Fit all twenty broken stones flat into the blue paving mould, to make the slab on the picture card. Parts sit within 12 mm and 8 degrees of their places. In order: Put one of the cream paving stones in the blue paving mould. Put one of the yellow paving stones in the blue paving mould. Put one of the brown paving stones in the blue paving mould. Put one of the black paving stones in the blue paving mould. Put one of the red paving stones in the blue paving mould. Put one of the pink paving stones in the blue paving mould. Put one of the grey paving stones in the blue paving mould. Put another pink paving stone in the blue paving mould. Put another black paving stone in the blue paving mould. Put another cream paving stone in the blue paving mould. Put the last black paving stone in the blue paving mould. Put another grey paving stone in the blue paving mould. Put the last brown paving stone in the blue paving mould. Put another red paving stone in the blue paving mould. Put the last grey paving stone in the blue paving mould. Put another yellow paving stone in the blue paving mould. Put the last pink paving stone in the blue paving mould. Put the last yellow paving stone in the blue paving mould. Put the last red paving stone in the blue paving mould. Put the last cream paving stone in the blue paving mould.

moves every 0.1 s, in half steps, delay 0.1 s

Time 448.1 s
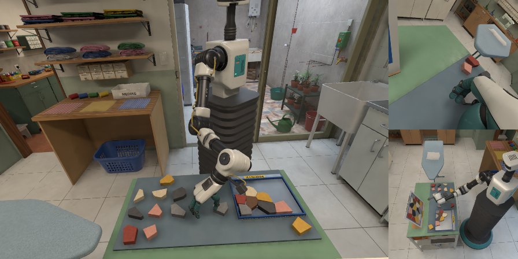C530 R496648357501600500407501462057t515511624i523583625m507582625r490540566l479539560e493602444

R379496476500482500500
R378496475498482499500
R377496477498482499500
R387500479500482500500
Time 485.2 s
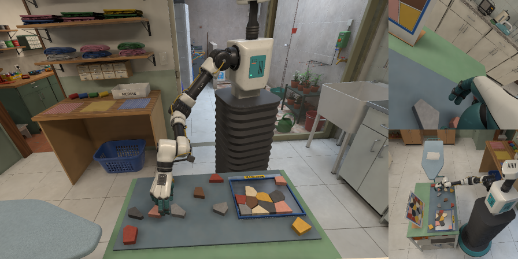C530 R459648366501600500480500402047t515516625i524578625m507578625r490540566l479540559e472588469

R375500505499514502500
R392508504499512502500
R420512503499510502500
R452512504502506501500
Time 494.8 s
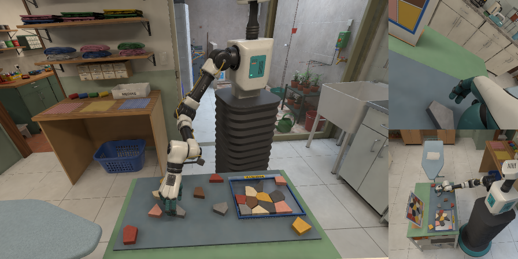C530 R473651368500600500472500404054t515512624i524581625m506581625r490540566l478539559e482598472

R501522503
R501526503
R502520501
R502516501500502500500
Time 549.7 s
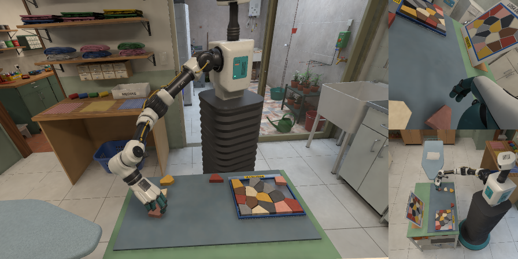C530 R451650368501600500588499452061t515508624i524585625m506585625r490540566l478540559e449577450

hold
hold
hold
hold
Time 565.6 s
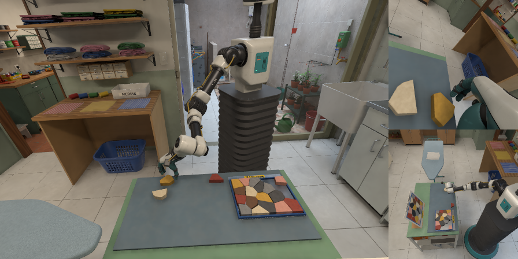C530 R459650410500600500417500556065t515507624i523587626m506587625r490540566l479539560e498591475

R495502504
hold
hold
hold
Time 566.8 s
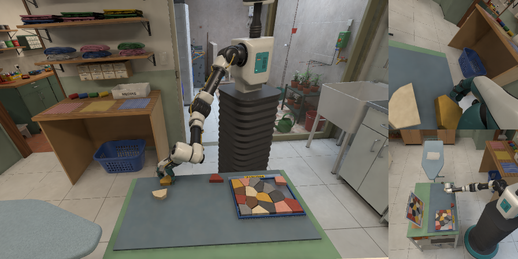C530 R457657410500600500419500559060t515509624i523584626m506584625r490540566l479539560e502593472

R502500504t500510500i500489500m500493500
Rt500501500i500501500m500501500r500500499l500500499
Rt500506499i500499499m500499499r500500497l500500498
Rt500511498i499497499m500497498l501500497
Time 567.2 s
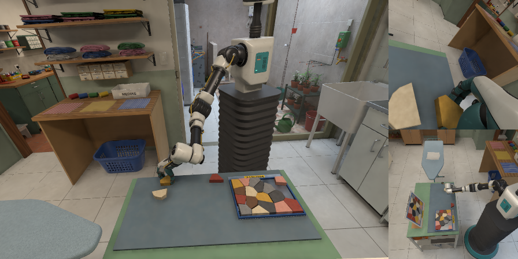C530 R457658411500600500419500559049t515515625i524580626m506578626r490540565l479539559e503593472

Rr500500497
R502486501t500513498i499492499m500492498r500500497l501501497
R501468503m500492499
R508452503500496500500r500500497l500500498
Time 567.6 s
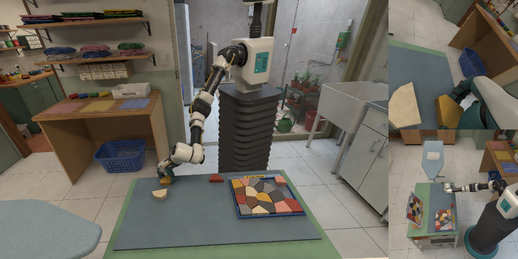C530 R457656410500600500419500559047t515516624i523579625m507578625r491540562l480540555e501592473

R520444499500488500500r499500497l500500498
R541452496500476500500
R565470492500460500500r500501497l500501498
R586490492501446498500
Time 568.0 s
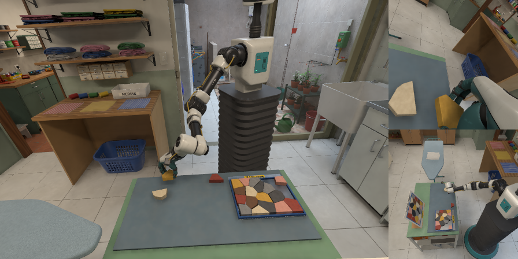C530 R464647409500600500411500545047t515516624i523579625m507577625r490540559l479540553e496592479

R603498488501438498500
R604496487500434500500r499501499l500501499
R607496486500432500500
R607496486500432500500
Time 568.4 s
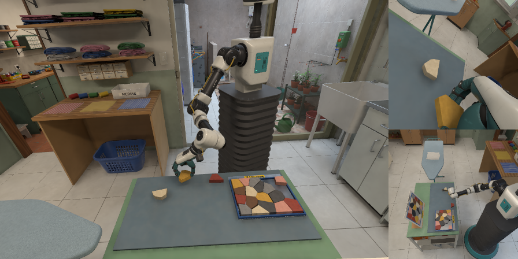C530 R486647407500600501400500500047t515516624i523579625m507577625r490542557l478541552e501600488

R608498484500432500500r500501499l500501499
R607498486500432500500
R607498486498432499500
R607496486498432499500
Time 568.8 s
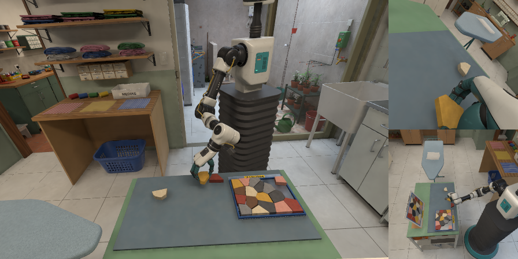C530 R508647404500600500412500453047t515516624i523579625m507577625r490542556l478542551e512608494

R607496486498432499500
R607496486500434500500
R608498484501432498500
R608498484499432497500
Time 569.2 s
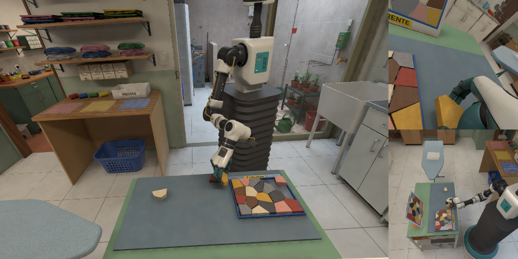C530 R530647400500600501444500417047t515516624i523579625m507577625r490542556l478542551e524614498

R607498486498432499500
R607496486498432499500
R607496486501432498500
R607496486501432498500
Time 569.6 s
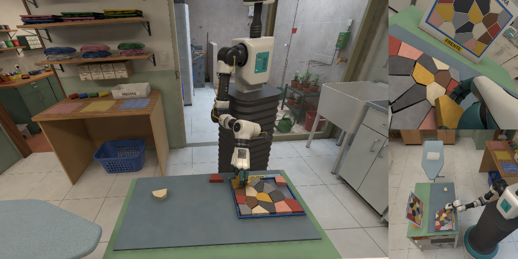C530 R551647397500600500489500401047t515516624i523579625m507577625r490542556l478542551e536616498

R609498487499432497500
R609498487498432499500
R609496487500430500500
R600496486501436498500
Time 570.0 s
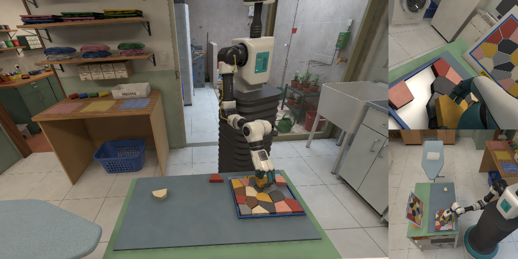C530 R573647394499600500537500407047t515516624i523579625m507577625r490542556l478542551e548615492

R587498487501444498500
R566502493501458498500
R544504498499472497500
R522504500498486499500
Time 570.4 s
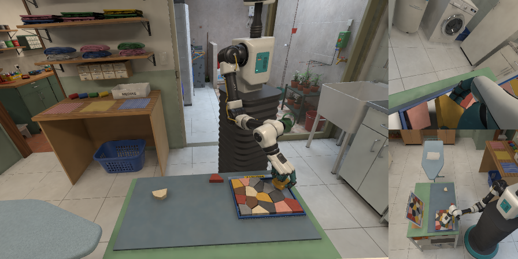C530 R588648392500600500564500423047t515516624i523579625m507577625r490542556l478542551e555612486

R506500502500494500500t502513498m499493498r500501500
R503496502
hold
hold
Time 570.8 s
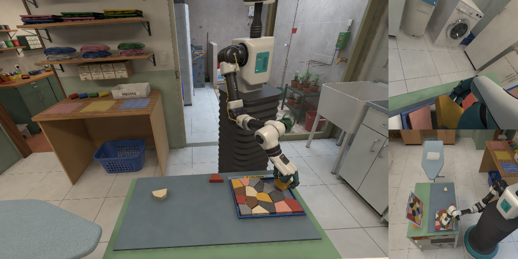C530 R589649392500600500566500425047t516516624i523579625m506577625r490543556l478542551e555612485

R501504503
R501510506
R498514506
R497512505
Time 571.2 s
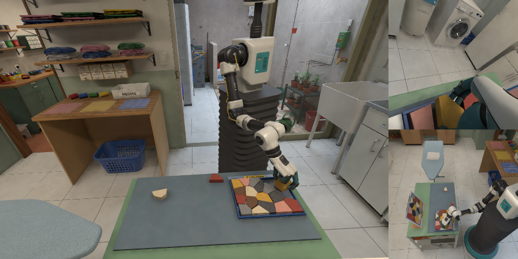C530 R589651392500600501566500425047t516516624i523579625m506577625r490543556l478542551e555612486

R494510506t500513499i500493500
R491510506
R494510506
R498510503
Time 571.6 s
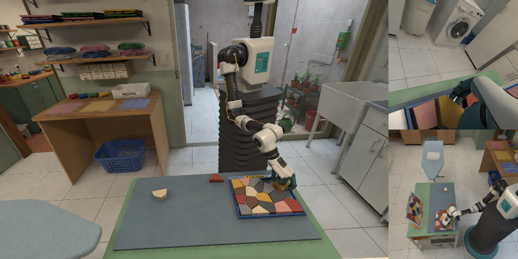C530 R587654393500600500566500425047t515516625i524578626m506577625r490543556l478542551e553613487

R502508504
R502508504t500510498i500495499m500495499
R502506501t500503500i500498500m500498500
R502502501t500499500i500501500m500501500
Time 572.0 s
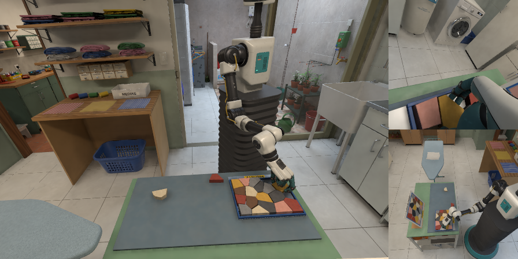C530 R587657393500600501566500425047t515515625i524578626m506577625r490543556l478542551e553613487

Rt500497500i500504500m500503500
Rt500496500i500506500m500506500
Rt500494500i500506500m500507500r500498503l501498502
Rt500496500i500503500m500504500r500499503l500499503
Rm500502500r500498506l501498506
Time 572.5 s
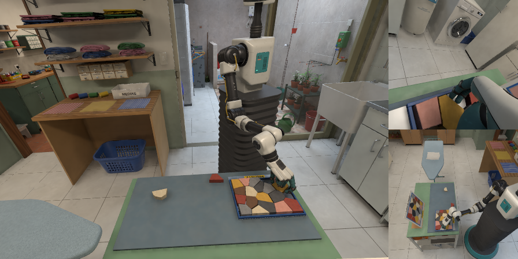C530 R587657393500600500566500425059t515510625i524585626m506584625r490542558l478541552e553613487

R501488503r500500504l500499503
R501470503r500499503
R493456503t500502500m500499500r500499504l500499504
R481450507498506499500t500506500i500498500m500497500r500499503l501500503
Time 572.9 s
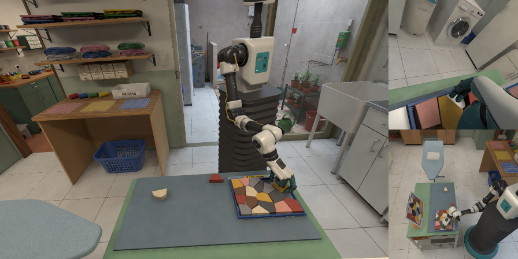C530 R587653393500600500566500425061t515509625i524585626m506584625r490541562l478540556e553613487

R458462513500514500500t500501500i500500499m500499500r500500503l501500503
R432480520500520500500t500505500i500497500m500497500r500501500l501500500
R409492526500526500500t500501500i500499500m500499500r500500501l500500501
R397496531500532500500t500506499i500497500m500496499r500500499l500500499
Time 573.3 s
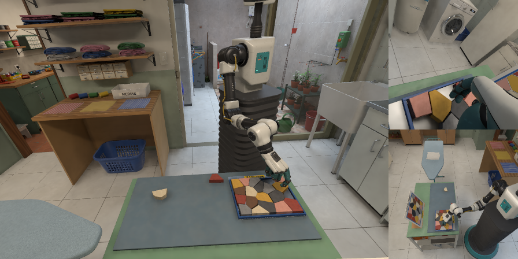C530 R576647396500600500558500418055t515513625i524583625m506582625r490541565l479539559e542615492

R391498532500534500500t500498500i500499500m500501500r500500501l500500501
R390498533500534500500m500501500
R388498532500534500500r500500501
R388498532501536503500
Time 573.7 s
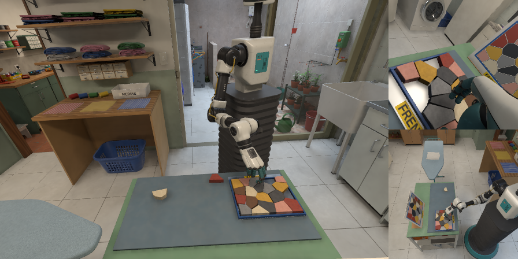C530 R553647403501600500536499407054t515513625i524582625m506582625r490541566l479539560e517612501

R389498531501536503500
R388500532500534500500
R398502529500532500500
R412508526500528500500
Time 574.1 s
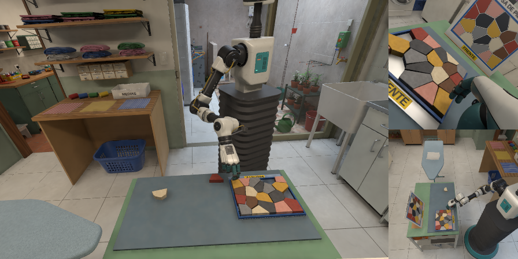C530 R530648409500600500513500401055t515512625i524582625m506582625r490541566l479539560e492598508

R433512518500522500500
R458514513502514501500
R480508506502508501500
hold
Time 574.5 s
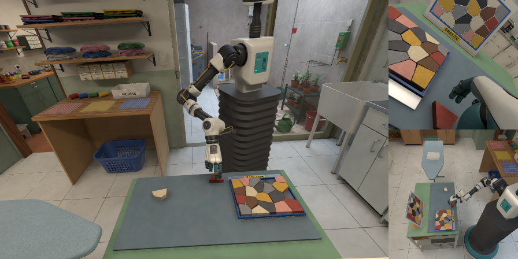C530 R517650413501600500499500400055t515512625i524582625m506582625r490541566l479539560e483589509

hold
hold
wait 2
R501500498
hold
